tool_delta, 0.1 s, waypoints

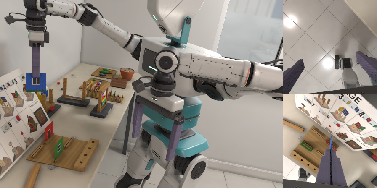R -351 357 961, 0 100 0, -39 0 92, 1. L 94 421 671, 0 100 0, -70 0 71, 128. Base. Camera 675, 5 37 93, 99 -15 0

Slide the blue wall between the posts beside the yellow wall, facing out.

R500561467500500549499 L500500500
